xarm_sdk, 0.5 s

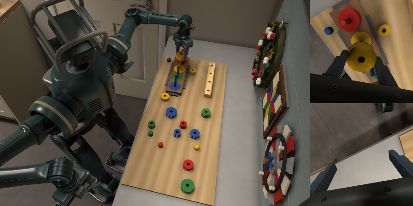R 291 -389 240, 0 0 -100, 0 100 0, 110. L 252 553 153, -1 0 -100, 91 -42 0, 56. Base. Camera 660 -532 1121, -30 56 -78, 88 48 0
right.set_servo_cartesian([291.3, -389.3, 239.7, 180.0, 0.0, -180.0])
right.set_gripper_position(850)
left.set_servo_cartesian([251.8, 553.4, 153.5, -179.8, 0.2, 65.2])
left.set_gripper_position(432)
base.move(0.0, 0.0, 0.0)

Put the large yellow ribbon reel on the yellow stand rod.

right.set_servo_cartesian([291.2, -389.3, 239.7, 180.0, 0.0, -180.0])
left.set_servo_cartesian([250.3, 552.7, 79.2, -179.8, 0.2, 65.2])
left.set_gripper_position(359)
